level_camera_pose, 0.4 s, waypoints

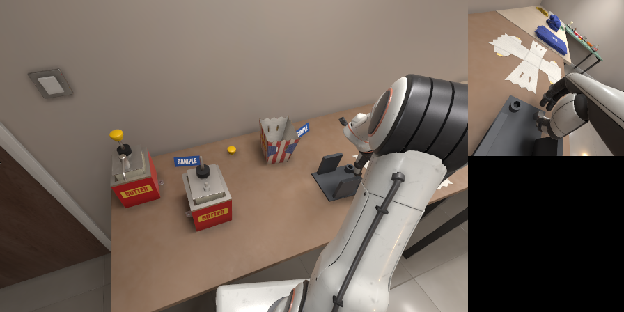R 500 695 546, 0 100 0, 99 0 15, 31, tips 21 40 176, 34 93 178, 9 92 178, -14 57 94, -30 56 85. Base. Head -4 47. Camera 1565, 0 73 68, 100 0 0
R625674386500600500599500515031t500500500i500500500m500500500r500500500l500500500 B500500500 E500500

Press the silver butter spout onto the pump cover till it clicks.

R626678386500600500599500515022t500505499i500499499m500498499r500500499
